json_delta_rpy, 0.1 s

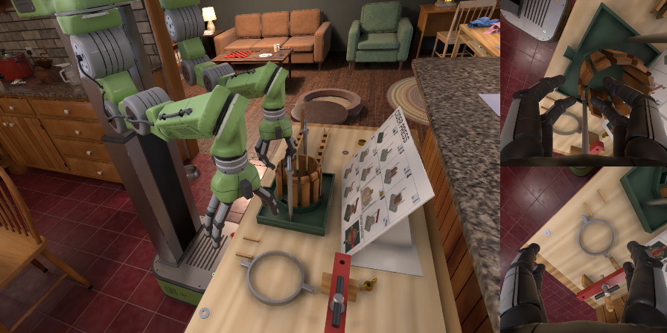R 509 -391 231, 0 0 -100, 60 80 0, 126, tips 18 -74 147, 18 74 147, -18 74 147, -18 -74 147. L 497 -89 181, 1 -1 -100, 86 50 1, 55, tips 18 36 147, 18 -35 147, -18 -19 147, -18 19 147. Base. Camera 716 -755 668, -35 74 -58, 93 35 -11

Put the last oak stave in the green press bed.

{"left": {"position": {"x": 12.8, "y": 14.1, "z": 14.3}, "rotation": {"roll": 0.1, "pitch": 0.1, "yaw": -2.8}, "grip": 0.40, "thumb": {"thumb_x": 0.0, "thumb_y": -1.4, "thumb_z": 0.0}, "index": {"index_x": 0.0, "index_y": 1.3, "index_z": 0.0}, "middle": {"middle_x": 0.0, "middle_y": -1.4, "middle_z": 0.0}, "ring": {"ring_x": 0.0, "ring_y": 1.5, "ring_z": 0.0}}}
